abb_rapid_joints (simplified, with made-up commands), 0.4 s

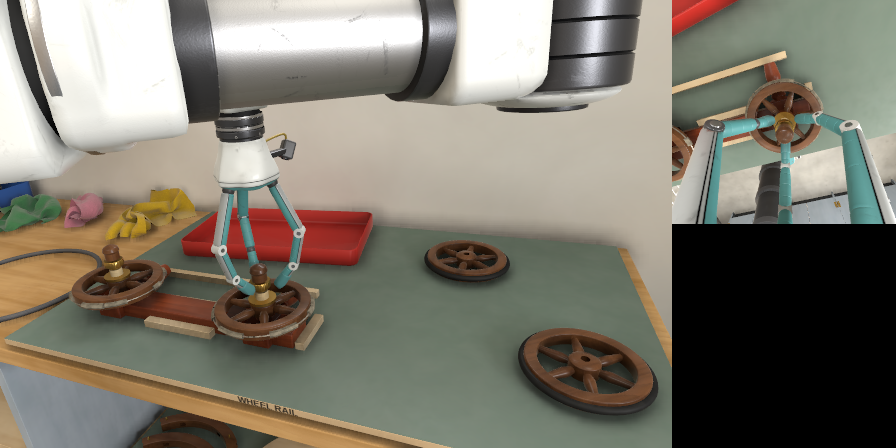R joints 92 56 -94 118 -91 87 18, 411 -178 104, 0 0 -100, -72 -70 0, 34, tips 0 -22 198, 22 12 200, -18 13 199. Torso joints 379. Base. Camera -73 -492 415, 86 34 -38, 35 -94 -6
MoveAbsJ [92.1,56.0,-94.0,117.7,-91.5,86.7,17.6], v10, fine, tool0;
g_MoveTo 33.9;
Set_thumb [0.0,-22.4,198.3];
Set_index [22.5,12.3,199.5];
Set_middle [-17.7,13.1,198.5];
Set_torso [378.5];
Set_base [0.0,0.0,0.0];

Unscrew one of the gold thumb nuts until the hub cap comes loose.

MoveAbsJ [92.7,56.0,-94.2,117.7,-91.1,86.7,76.8], v10, fine, tool0;
g_MoveTo 31.6;
Set_thumb [0.0,-22.3,198.3];
Set_index [22.2,12.3,199.5];
Set_middle [-16.2,10.3,198.2];
Set_torso [374.9];
Set_base [0.0,0.1,0.0];
